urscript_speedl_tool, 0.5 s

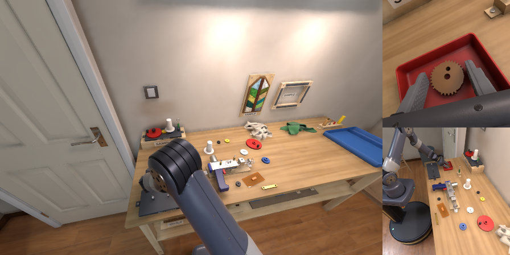R -179 660 475, 1 64 77, 100 0 -1, 58. Base. Camera 1501, 0 59 81, 100 0 0

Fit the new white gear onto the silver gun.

speedl(in_tool([0.055, 0.000, -0.047, -0.01, -0.01, 0.00]), a=5)
rq_move(121)
set_base([0.000, 0.000, 0.000])
